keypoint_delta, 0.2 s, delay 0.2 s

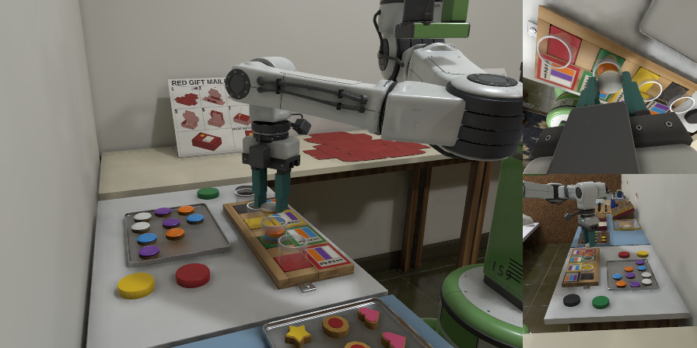R 15 275 710, 0 100 0, -82 0 57, 37. Base. Camera 372, 0 30 96, 100 1 0

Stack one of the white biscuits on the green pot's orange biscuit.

R505525499497499503504499498 B500500500
